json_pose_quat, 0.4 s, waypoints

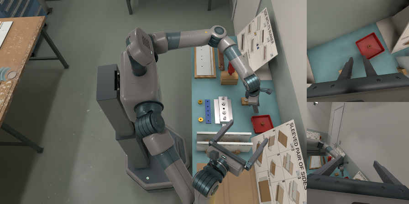R 446 -365 1417, 73 67 -12, 68 -71 18, 128. L 692 -23 934, 29 -12 -95, -38 -92 0, 38. Base. Camera 172 -716 2300, -6 52 -85, 99 -8 -12
{"right": {"position": [0.446, -0.365, 1.417], "rotation": [0.185, -0.670, -0.331, -0.639], "gripper": 0.128}, "left": {"position": [0.692, -0.023, 0.934], "rotation": [0.030, 0.968, -0.192, 0.157], "gripper": 0.038}, "base": [0.000, 0.000, 0.000]}

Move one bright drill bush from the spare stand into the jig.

{"right": {"position": [0.446, -0.365, 1.416], "rotation": [0.184, -0.670, -0.331, -0.638]}, "left": {"position": [0.661, 0.063, 0.922], "rotation": [0.024, 0.976, -0.142, 0.161]}}
